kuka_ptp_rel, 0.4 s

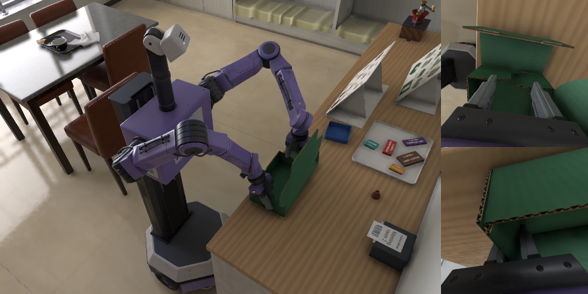R joints 131 -13 41 105 -77 -44 125, 472 35 35, 48 -1 -88, 4 100 1, 22. L joints 127 56 43 111 -53 -81 -25, 471 270 83, 1 0 -100, 100 -5 1, 66. Torso joints 675. Base. Camera 796 -718 1174, -42 57 -71, 84 54 -6

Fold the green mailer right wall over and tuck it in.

R: PTP_REL {A1 -1.69, A2 0.81, A3 0.05, A4 0.09, A5 -2.17, A6 -1.31, A7 1.66}
R: GRIP(10.2)
L: PTP_REL {A1 -0.03, A2 -0.11, A3 0.02, A4 -0.03, A5 0.03, A6 0.01, A7 0.06}
L: GRIP(68.4)
